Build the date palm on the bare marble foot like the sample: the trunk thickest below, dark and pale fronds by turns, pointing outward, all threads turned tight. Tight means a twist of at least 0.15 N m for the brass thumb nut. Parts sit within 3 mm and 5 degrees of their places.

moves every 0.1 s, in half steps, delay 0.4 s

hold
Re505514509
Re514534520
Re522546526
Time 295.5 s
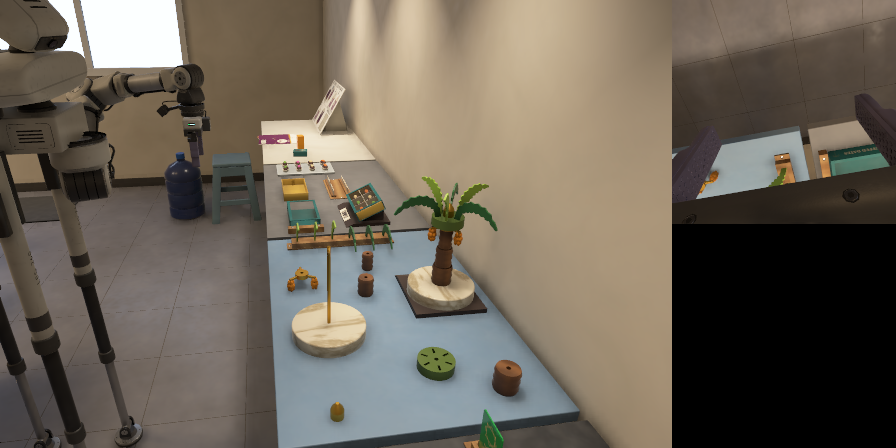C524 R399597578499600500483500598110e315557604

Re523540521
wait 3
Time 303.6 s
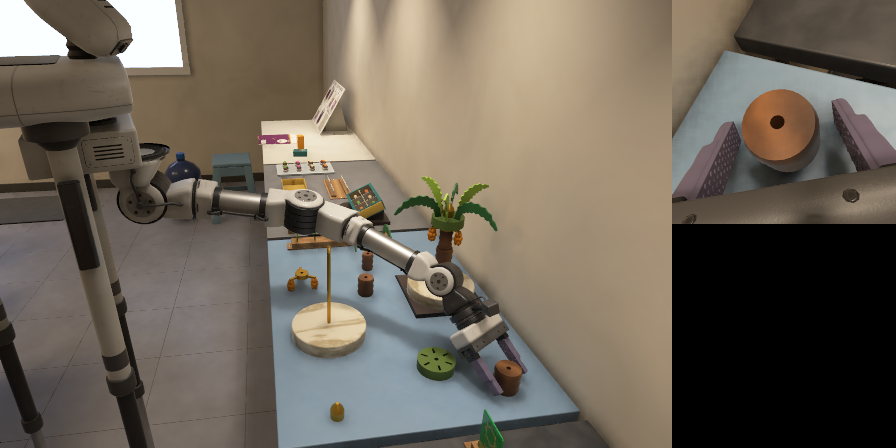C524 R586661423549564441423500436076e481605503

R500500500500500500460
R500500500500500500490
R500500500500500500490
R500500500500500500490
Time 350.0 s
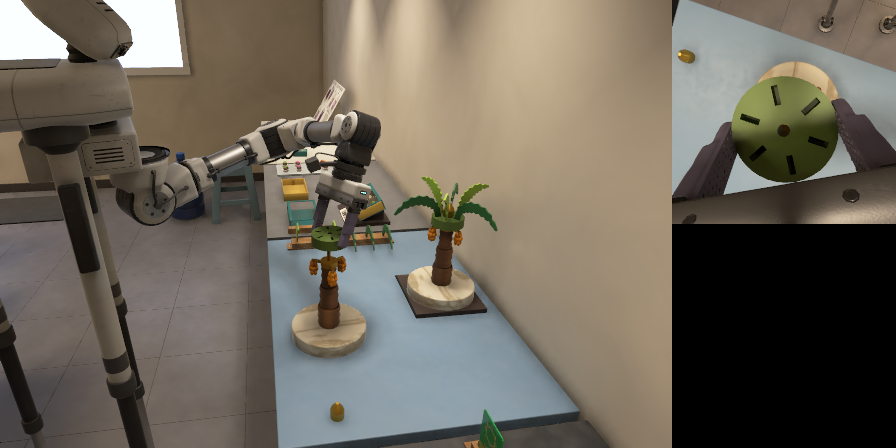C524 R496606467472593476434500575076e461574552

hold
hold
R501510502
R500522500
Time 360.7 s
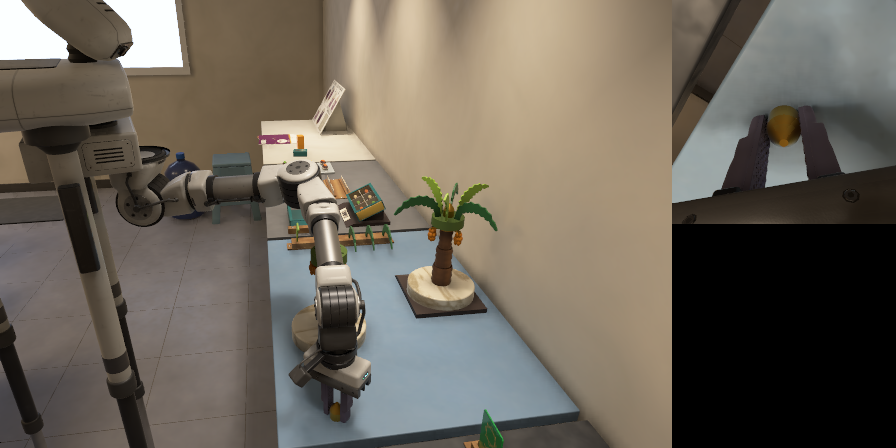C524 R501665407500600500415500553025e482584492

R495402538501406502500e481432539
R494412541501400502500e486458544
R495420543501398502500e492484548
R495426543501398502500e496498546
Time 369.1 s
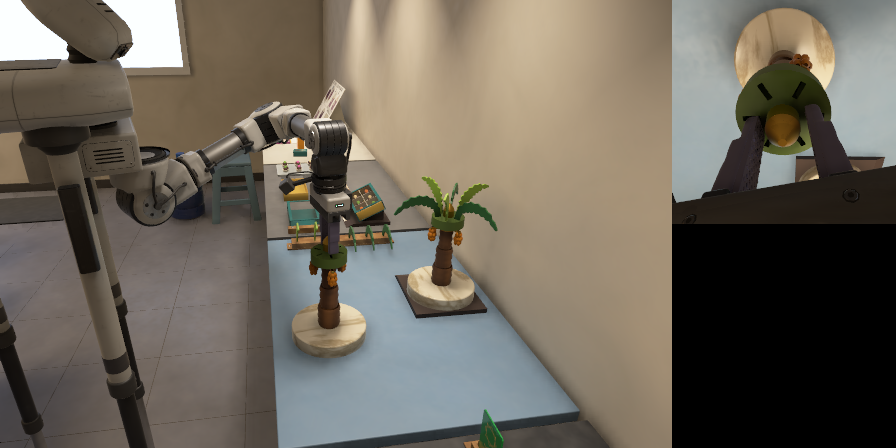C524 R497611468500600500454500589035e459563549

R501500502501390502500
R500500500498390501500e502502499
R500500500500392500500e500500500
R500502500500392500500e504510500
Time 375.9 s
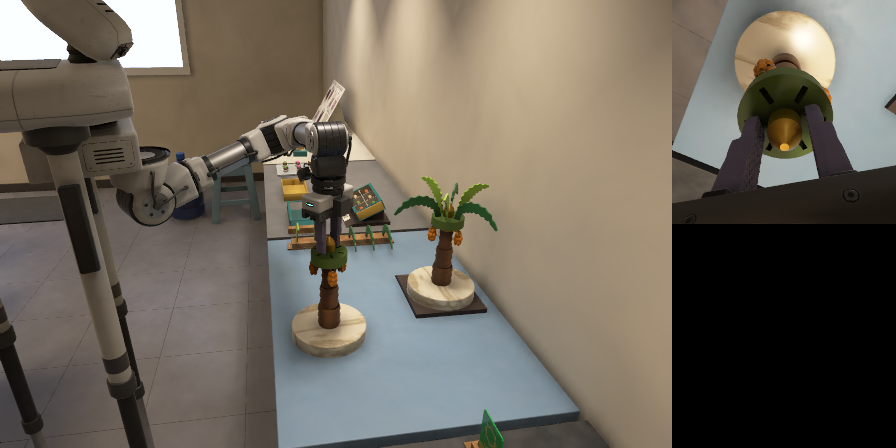C524 R496611468499600500561500579035e462571549

R500500500500390500500e494486500
R500498500498392501500
R500500500498392501500e501504502
R501500502500390500500e500500500
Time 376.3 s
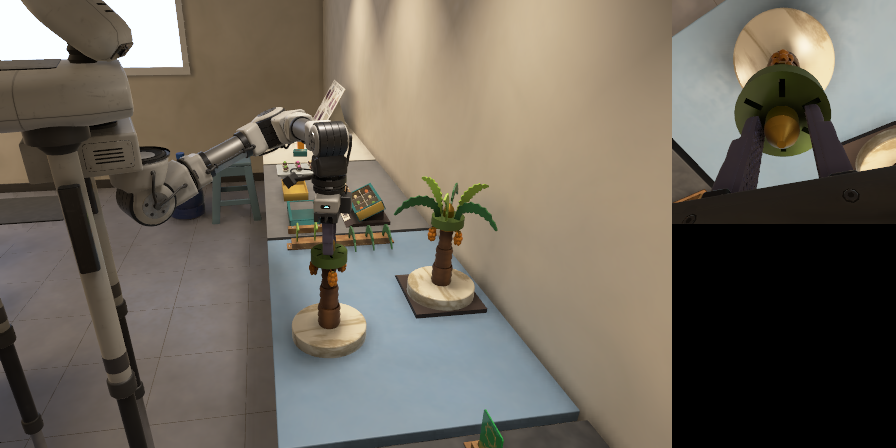C524 R497611468500600500502500600035e460565549

R500500500500390500500e504508500
R500500500498390501500e500500500
R500500500498390501500e498498501
R500500500499390503500e498498501
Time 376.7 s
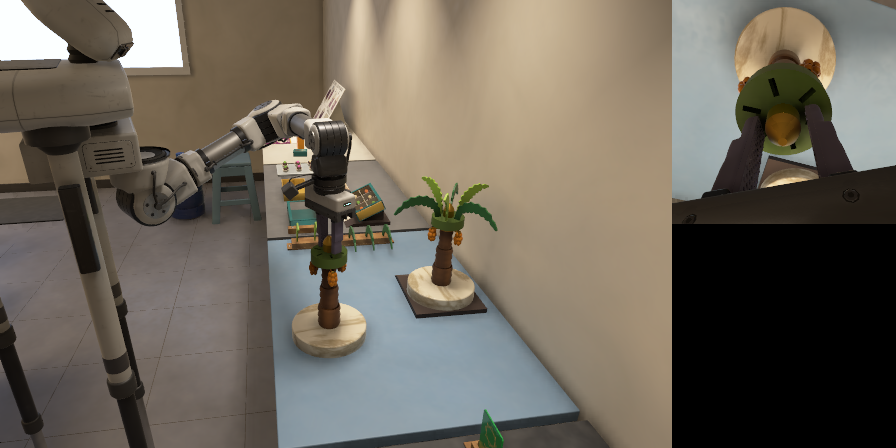C524 R497611468500600500430500572035e459562549

R500500500501392502500e497492499
R500500500500392500500e502502499
R500500500500390500500e498498501
R500500500498390501500e503508501
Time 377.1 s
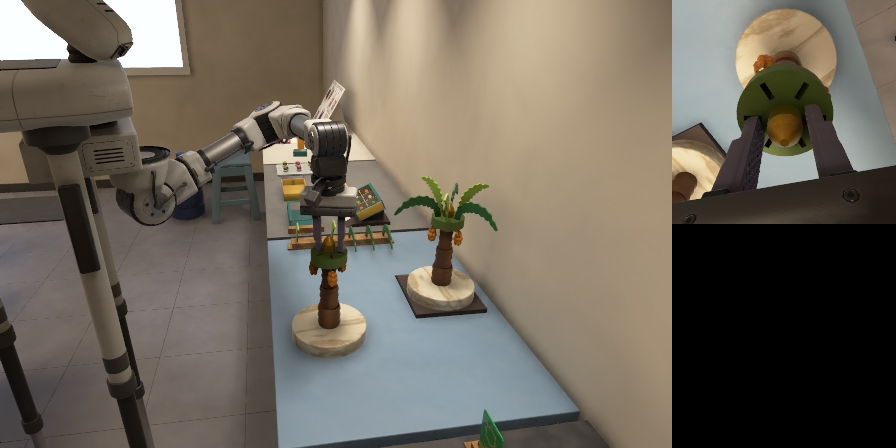C524 R497611468501600500400501501035e459562549

R500500500500390500500
R500500500500392500500e502502499
R500500500500392500500e500500500
R500502500499390503500e504512500
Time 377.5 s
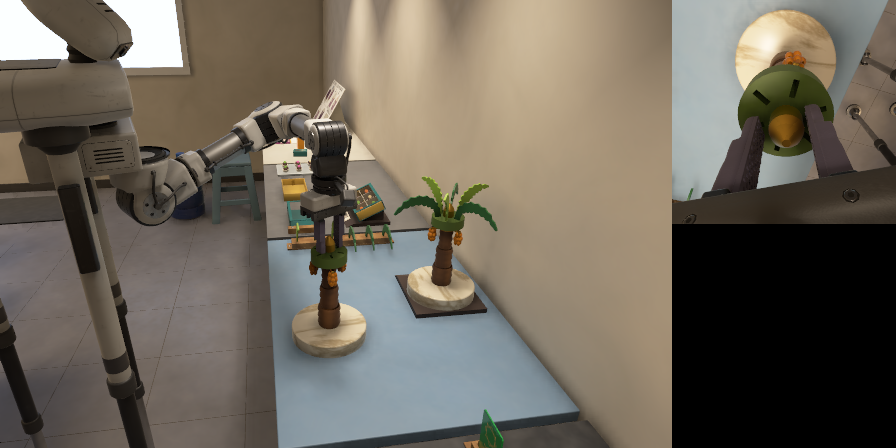C524 R497611468500600500428500430035e459562549

R500500500499390503500e500500500
R500500500500390500500e498496501
R500498500500394500500e500498500
R498500501500426500500
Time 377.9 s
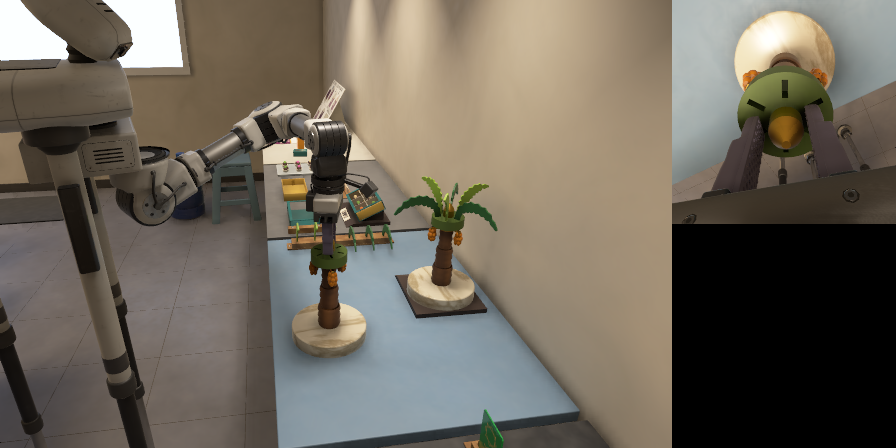C524 R497611468500600500498500400035e459562549

R500500500500468500500
hold
R500500500500500500465
hold
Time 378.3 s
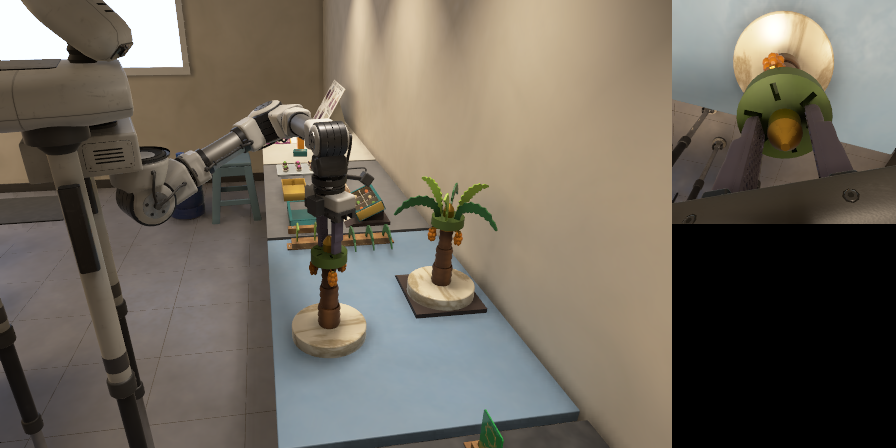C524 R497611468500600500569500428035e459562549

hold
hold
hold
hold
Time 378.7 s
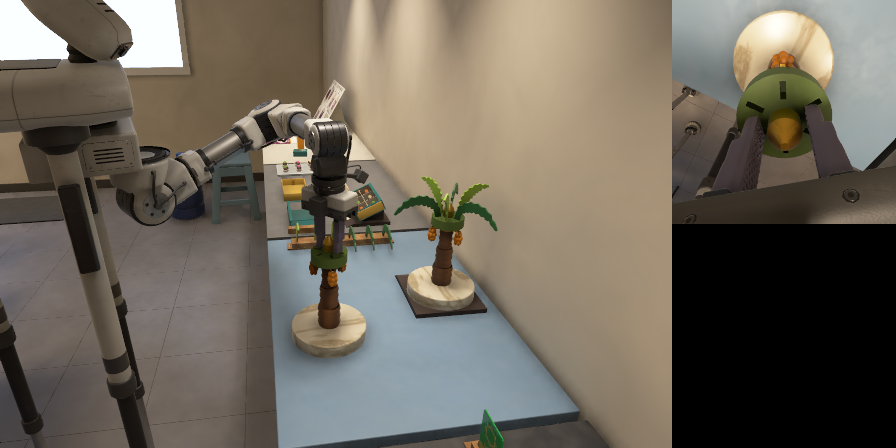C524 R497611468500600500579500439035e459561549

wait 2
R500500500500544500500
R500500500500588500500e517538500
R500500500500608500500
R498500501502608499500
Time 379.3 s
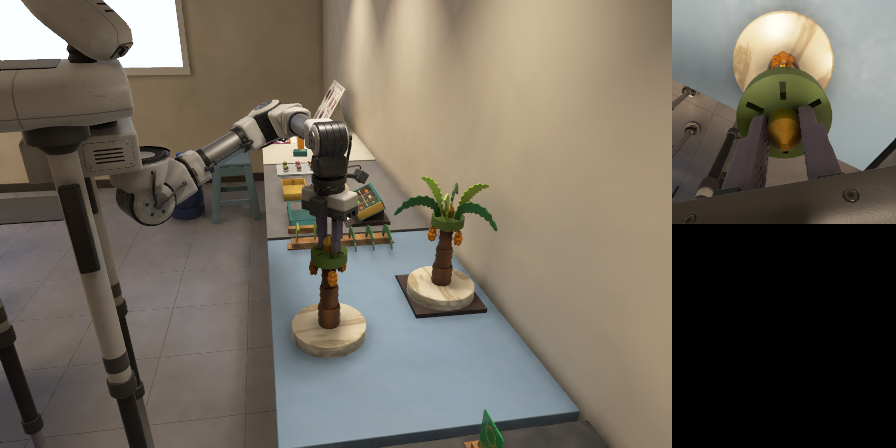C524 R497611468500600500579500439025e459561549

R498500501502608499500
R499500503500610500500e503510501
R499500503500610500500
R499500503501610497500e497496503
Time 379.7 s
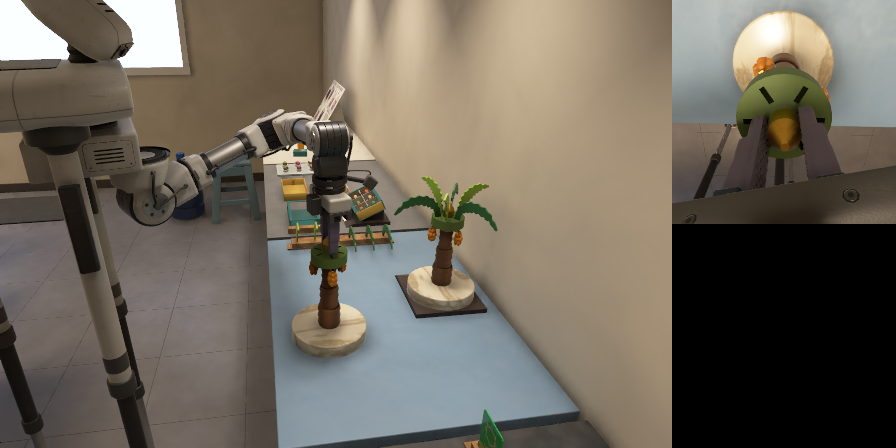C524 R497611468500600500531500405025e461567549

R500502504501608497500e495494504
R500500504501608497500
R500500504502610499500e497498503
R500502504502610499500
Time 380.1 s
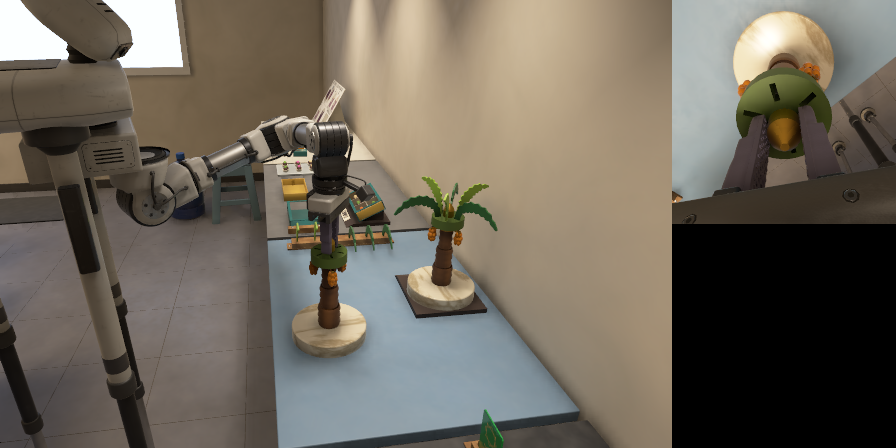C524 R497611467500600500455500411025e463571549

R500502506501608497500e499504503
R502502506501608497500e495494504
R502502506501608497500
R502502506501610497500e495492504
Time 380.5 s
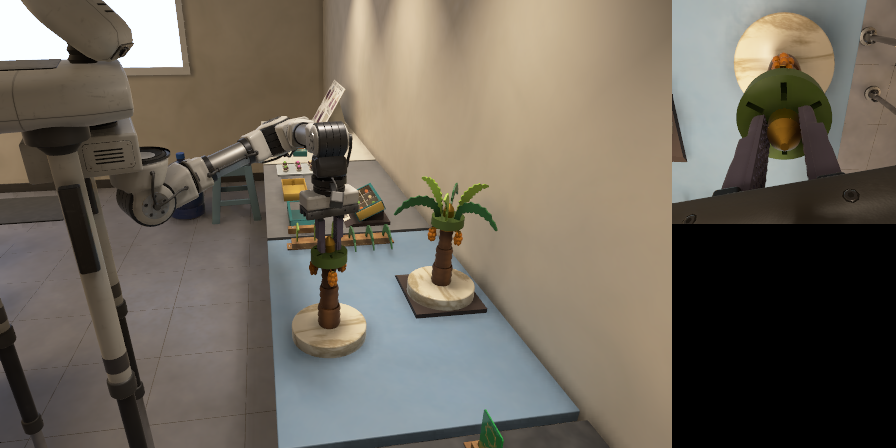C524 R497611467500600500405500469025e463571549

R504502505501610497500e497496503
R505502507500608496500e498502505
R504502505500608496500e496500506
R504502505499608496500e497502503
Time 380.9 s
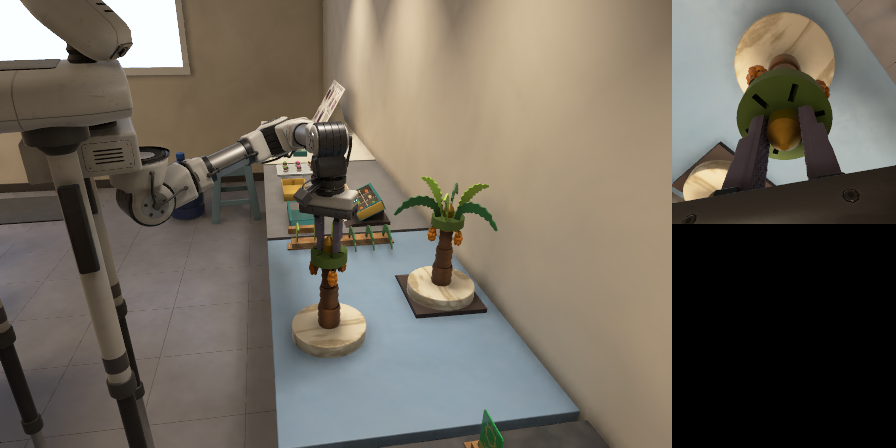C524 R496611467499600500411500545025e463572549

R506502504499608498500e493492505
R506502504499608498500e497498503
R505502502499608498500
R505502502499602498500e499500503
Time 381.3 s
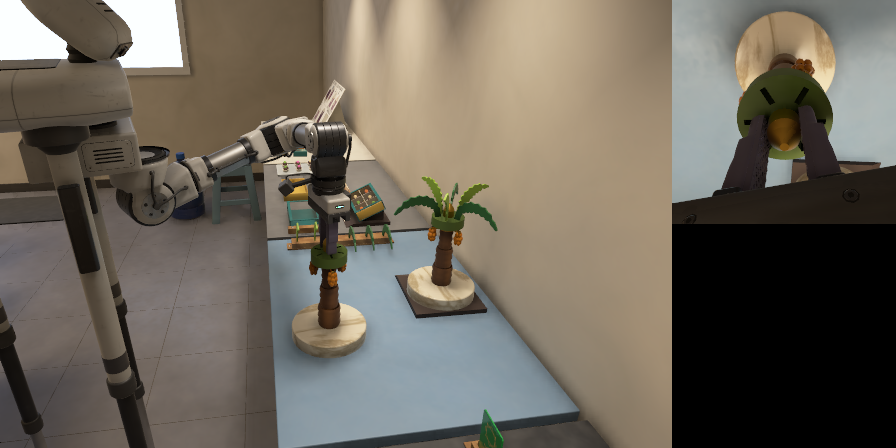C524 R496611468499600500469500595025e463571549

R505502502499566498500
R504502500499526498500e493488505
hold
hold
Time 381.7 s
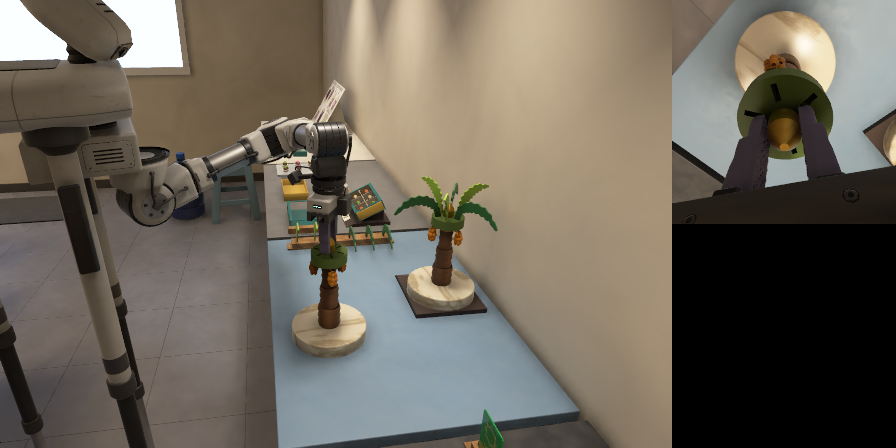C524 R496611468499600500544500590025e463572549

R500500500500500500500
hold
hold
hold
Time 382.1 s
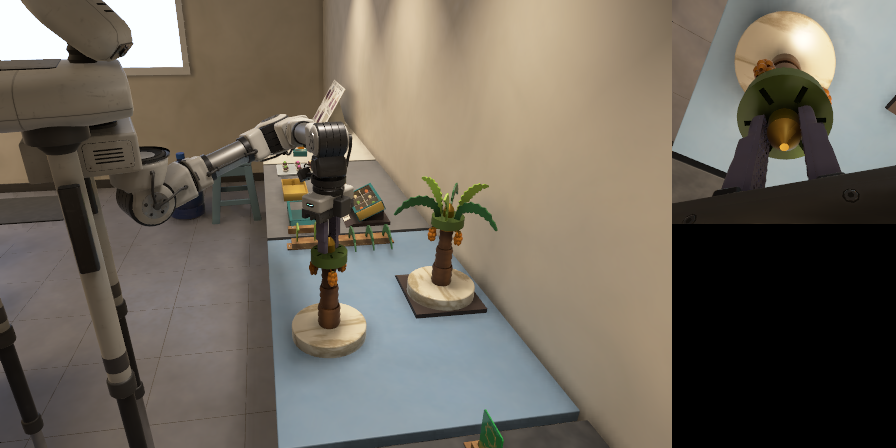C524 R496612468499600501562500578025e462570549

R500500500500500500510
hold
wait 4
R502500499500496500500
R502500499497462499500
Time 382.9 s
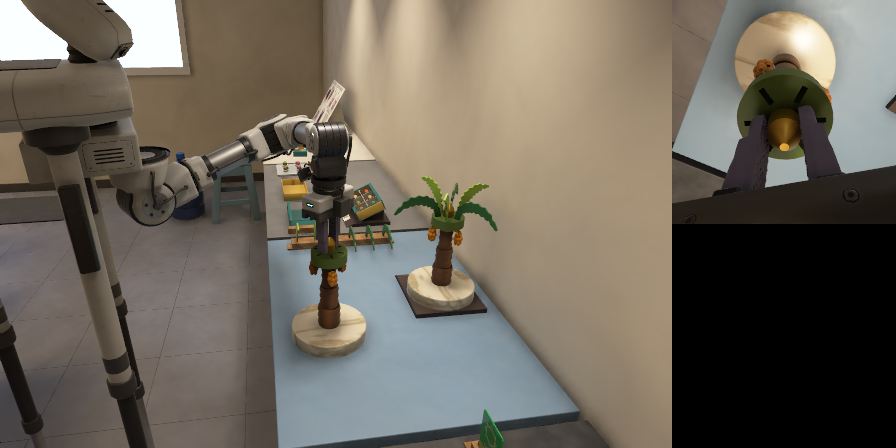C524 R496612468499600501562500578031e462570549

R504500500497422499500
R503500503500398500500
R502500499500392500500
R500500500500390500500e487470499
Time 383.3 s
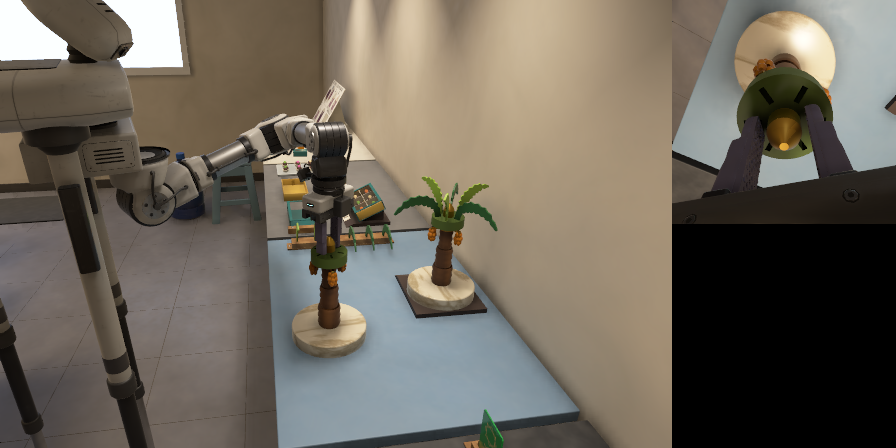C524 R496611468499600500560500580035e462570549

R500500500500390500500e496490500
R500500500498390501500
R500500500498390501500e501502502
R501500502500390500500e500500500
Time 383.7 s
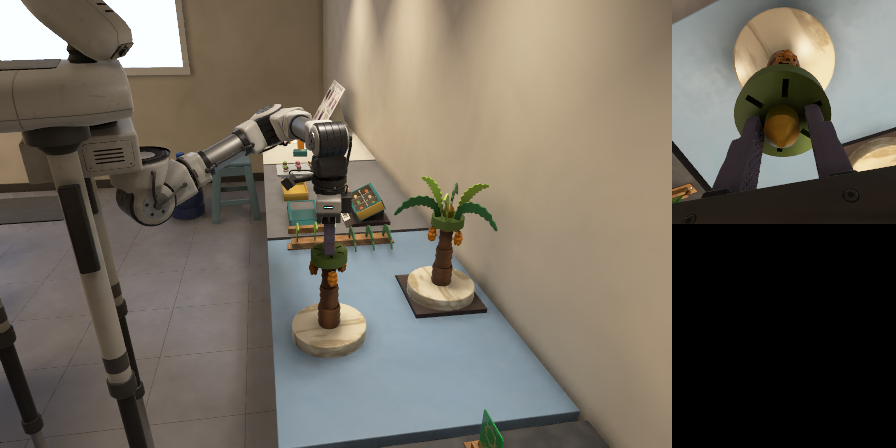C524 R497612468500600500492500600035e460564549

R500500500501392502500e506512500
R500500500499392503500
R500500500498390501500e500502500
R500500500500390500500e498498501
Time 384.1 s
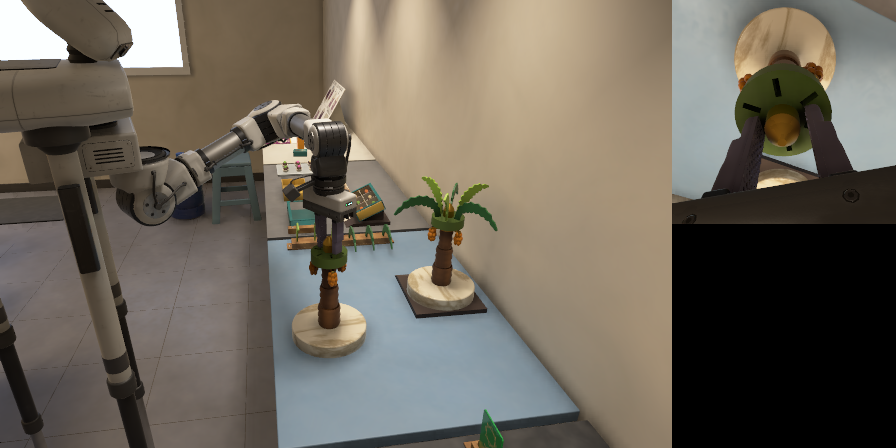C524 R497612468500600500423501564035e458562549

R500500500500392500500e504508500
R500500500500392500500e500500500
R500500500500390500500e498496501
R500500500498390501500e498498501
